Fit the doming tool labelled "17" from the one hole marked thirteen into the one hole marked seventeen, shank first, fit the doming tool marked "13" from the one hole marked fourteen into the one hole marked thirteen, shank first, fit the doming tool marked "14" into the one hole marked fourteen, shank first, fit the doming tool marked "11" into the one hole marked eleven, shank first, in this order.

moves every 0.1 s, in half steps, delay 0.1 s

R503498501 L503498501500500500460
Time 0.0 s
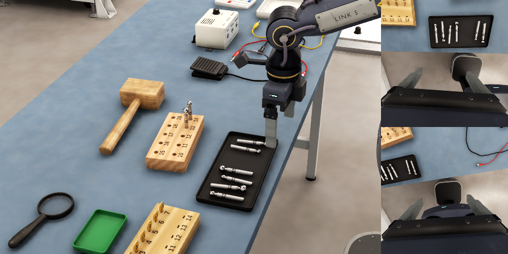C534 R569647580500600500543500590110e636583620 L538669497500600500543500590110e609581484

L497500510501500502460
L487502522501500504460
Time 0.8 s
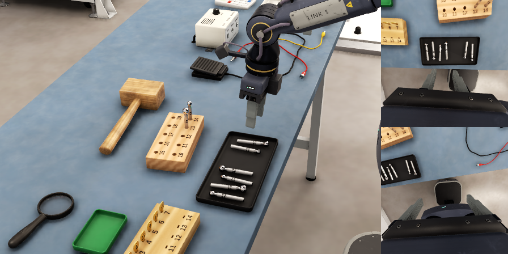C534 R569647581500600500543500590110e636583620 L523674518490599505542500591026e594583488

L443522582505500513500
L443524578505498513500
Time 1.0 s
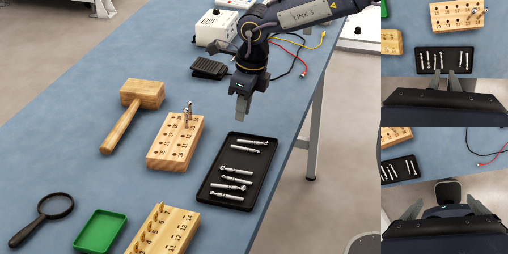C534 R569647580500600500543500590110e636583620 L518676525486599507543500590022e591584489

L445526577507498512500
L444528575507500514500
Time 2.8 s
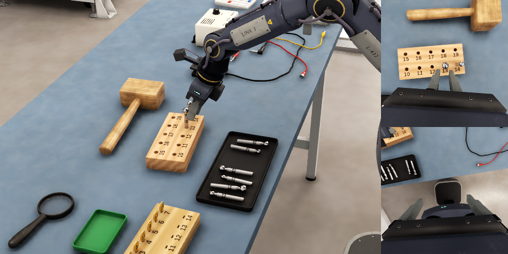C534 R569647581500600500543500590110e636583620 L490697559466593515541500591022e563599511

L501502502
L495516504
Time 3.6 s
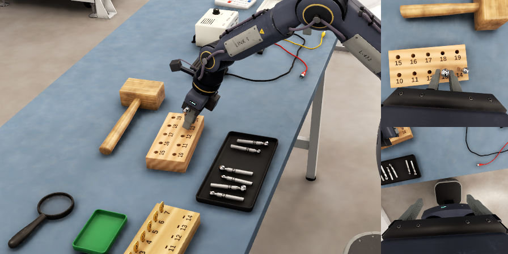C534 R569647581500600500543500590110e636583620 L487705560466593516541500591017e558604514

hold
hold
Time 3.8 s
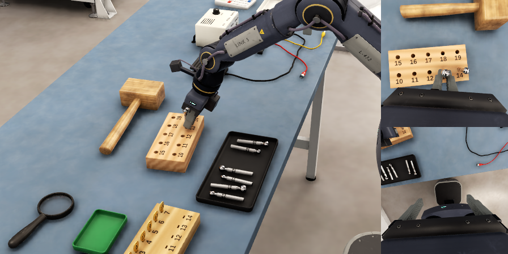C534 R569647580500600500543500590110e636583620 L487705560466593516541500591009e558604514

R502500499
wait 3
L503488501
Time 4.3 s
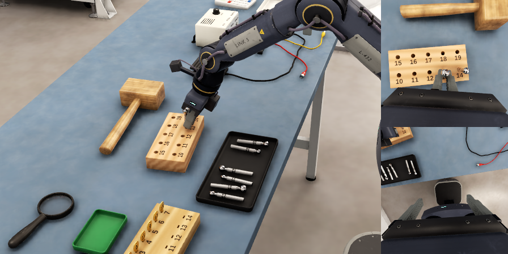C534 R569647580500600500543500590110e636583620 L487705560466593516541500591009e558604514

L503474501
L503458501
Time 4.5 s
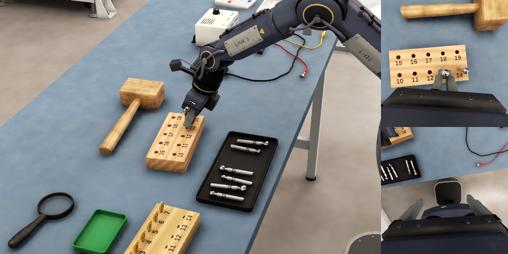C534 R569647580500600500543500590110e636583620 L487704560466593516541500591009e559604514

L499448498
L482454492
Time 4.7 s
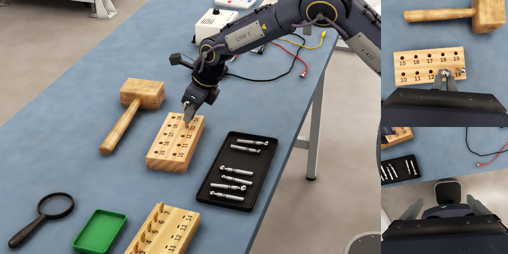C534 R569647580500600500543500590110e636583620 L487699560466593515541500591009e560602513

L464468483
L451484475
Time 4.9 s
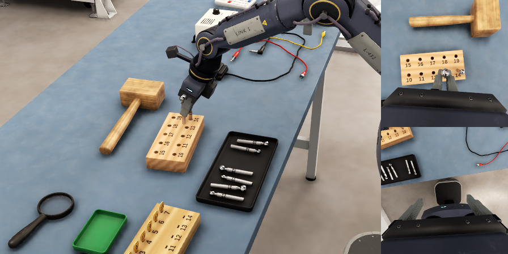C534 R569647580500600500543500590110e636583620 L482694558466593515541500591009e560602511

L448496474
L458508479
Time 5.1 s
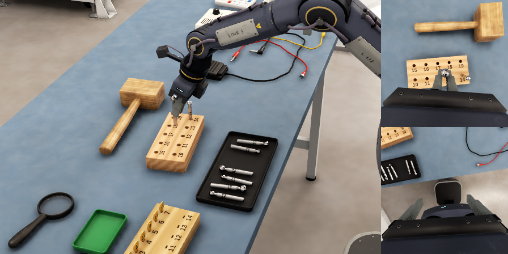C534 R569647580500600500543500590110e636583620 L478694556466593516541500591009e559603510

L474512486
L490510495
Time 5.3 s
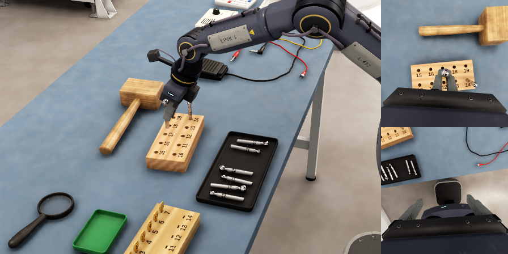C534 R568647580500600500543500590110e636583620 L474695554466593516541500591009e556607510

L497506499
hold
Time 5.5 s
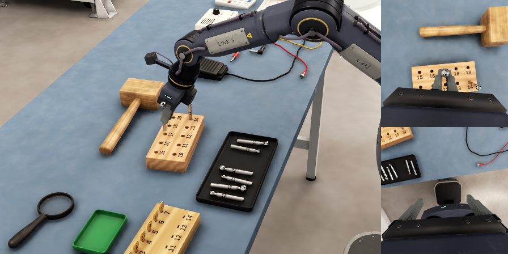C534 R569647580500600500543500590110e636583620 L473696553466593516541500591009e555608510

hold
hold
L504502501
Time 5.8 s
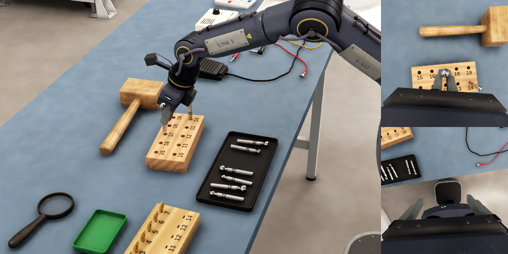C534 R569647580500600500543500590110e636583620 L472697553466593516541500591009e555608510

L503508501
L503510501
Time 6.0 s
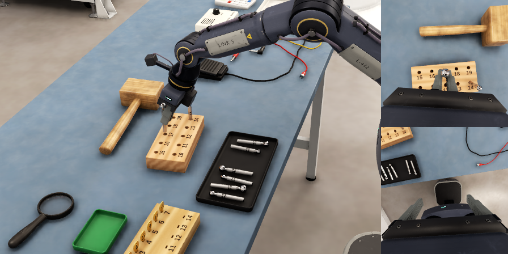C534 R569647580500600500543500590110e636583620 L473698553466593516541500591009e555609510

L502508499
L502506499
